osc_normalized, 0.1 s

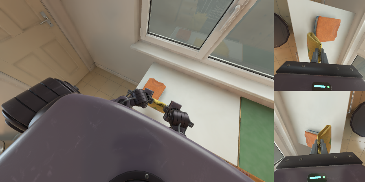R 365 -53 231, 50 12 -86, -86 0 -50, 7. L 367 81 230, 49 -13 -86, 87 -1 50, 7. Base. Camera 110 35 801, 41 23 -88, 49 -87 0

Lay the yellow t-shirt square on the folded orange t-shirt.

[-0.004, 0.000, 0.002, 0.000, 0.000, 0.000, 0.88, -0.003, 0.001, 0.001, 0.000, 0.000, 0.000, 0.88, 0.049, 0.125, 0.000]
